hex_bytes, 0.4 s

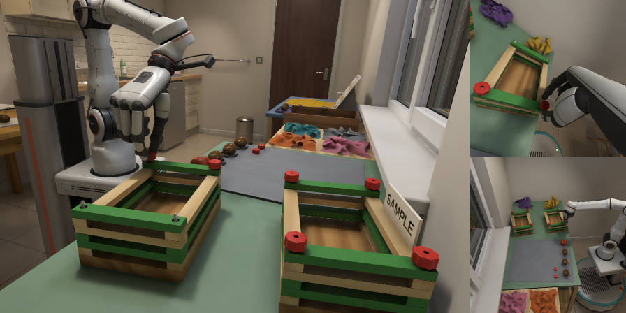R -193 214 649, 0 100 -1, -45 0 -89, 12, tips 11 44 176, 32 92 178, 9 63 99, -14 59 88, -31 58 79. Base. Camera 347, 1 32 95, 100 -4 0

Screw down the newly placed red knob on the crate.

800800800800800800FF983F8AC7F87D47587DC800800800800800800800800800800800800
